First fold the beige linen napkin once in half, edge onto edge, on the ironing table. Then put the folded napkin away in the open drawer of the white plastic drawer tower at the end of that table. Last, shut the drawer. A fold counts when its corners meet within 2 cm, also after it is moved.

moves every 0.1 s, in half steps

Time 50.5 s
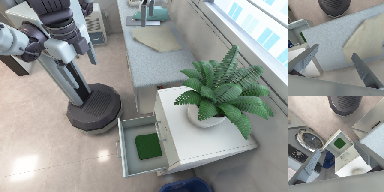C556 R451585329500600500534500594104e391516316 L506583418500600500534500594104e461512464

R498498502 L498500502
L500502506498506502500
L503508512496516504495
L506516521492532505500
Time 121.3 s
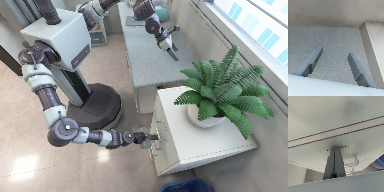C556 R531707311587547517519500402000e419634295 L552627407567574495492501400076e487559466

R454494492
R433494490500500500517
R435488489 L496496502
R447484492500500500523
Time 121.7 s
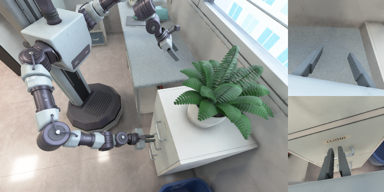C556 R521706309587547516519500402017e411632290 L552627407567574495491501400076e487559466

R456480494 L500500504
R458480495500500500520
R460480495
R460480493500500500524
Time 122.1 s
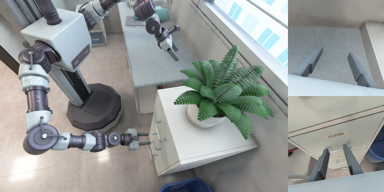C556 R513702308587547516518499402045e403628286 L552627407567574495491501400076e487559466

R460478493 L498498502
R458480495500498500520
R458480495
R460480495500500500514
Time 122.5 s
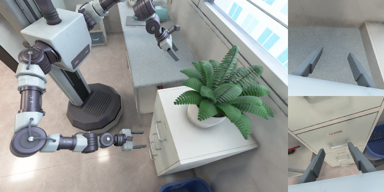C556 R505699306587547517519500402073e394625283 L552627407567574495492501400076e487559466

R470484496
R478488498
hold
R496496500
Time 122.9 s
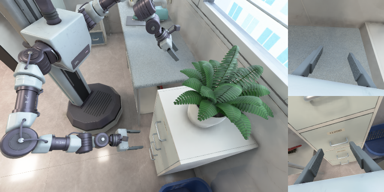C556 R500696305587547516519500402079e390623282 L552627407567574495492501400076e487559466

hold
hold
hold
hold
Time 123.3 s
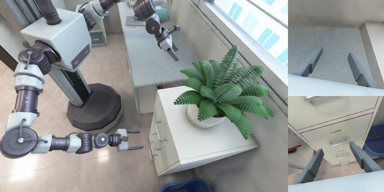C556 R500696305587547516519500402079e390623282 L552627407567574495492501400076e487559466

hold
hold
hold
hold
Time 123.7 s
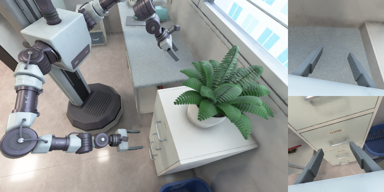C556 R500696305587547516519500402079e390623282 L552627407567574495492501400076e487559466

done
